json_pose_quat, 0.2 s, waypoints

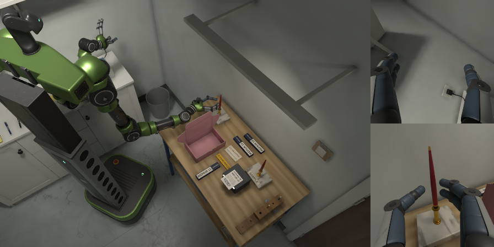R 574 -580 160, 60 -80 1, -80 -60 0, 28, tips 0 -23 146, 12 22 147, -12 22 147. L 658 230 410, 97 26 2, 13 -41 -90, 126, tips 0 75 145, 12 -74 147, -12 -74 147. Base. Camera -402 -912 1467, 48 28 -83, 44 -90 -5
{"right": {"position": [0.574, -0.580, 0.160], "rotation": [0.317, 0.630, -0.315, 0.635], "gripper": 0.028, "thumb": [0.000, -0.023, 0.146], "index": [0.012, 0.022, 0.147], "middle": [-0.012, 0.022, 0.147]}, "left": {"position": [0.658, 0.230, 0.410], "rotation": [0.457, -0.635, 0.295, -0.548], "gripper": 0.126, "thumb": [0.000, 0.075, 0.145], "index": [0.012, -0.074, 0.147], "middle": [-0.012, -0.074, 0.147]}, "base": [0.000, 0.000, 0.000]}

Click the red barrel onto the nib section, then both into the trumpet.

{"right": {"position": [0.520, -0.510, 0.188], "rotation": [0.318, 0.631, -0.314, 0.634], "gripper": 0.040, "thumb": [0.000, -0.029, 0.146], "index": [0.012, 0.028, 0.147], "middle": [-0.012, 0.028, 0.147]}, "left": {"position": [0.657, 0.231, 0.410]}}
